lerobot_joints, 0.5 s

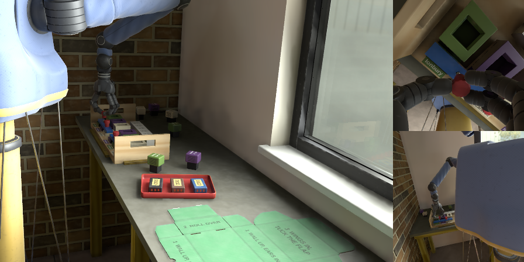R joints 102 25 -126 122 -58 -6 -81, 584 -85 951, -1 0 -100, -12 -99 0, 15, tips 0 -19 158, 15 17 159, -15 18 159. Torso joints 844. Base. Camera -1278 -1197 1518, 91 31 -28, 33 -94 6
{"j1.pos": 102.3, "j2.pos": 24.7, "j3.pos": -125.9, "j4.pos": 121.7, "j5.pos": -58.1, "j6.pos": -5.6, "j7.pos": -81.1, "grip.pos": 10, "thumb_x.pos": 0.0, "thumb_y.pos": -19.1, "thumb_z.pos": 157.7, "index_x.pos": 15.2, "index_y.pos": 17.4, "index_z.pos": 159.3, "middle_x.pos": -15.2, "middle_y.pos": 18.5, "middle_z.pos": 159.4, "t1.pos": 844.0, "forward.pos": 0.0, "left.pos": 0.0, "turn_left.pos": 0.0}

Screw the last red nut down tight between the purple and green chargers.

{"j1.pos": 105.1, "j2.pos": 22.8, "j3.pos": -129.9, "j4.pos": 122.2, "j5.pos": -53.8, "j6.pos": -5.2, "j7.pos": -134.3, "grip.pos": 0, "thumb_x.pos": 0.0, "thumb_y.pos": -4.2, "thumb_z.pos": 149.5, "index_x.pos": 15.2, "index_y.pos": 5.0, "index_z.pos": 152.9, "middle_x.pos": -15.2, "middle_y.pos": 3.5, "middle_z.pos": 152.4, "t1.pos": 843.9, "forward.pos": 0.1, "left.pos": 0.1, "turn_left.pos": 0.0}
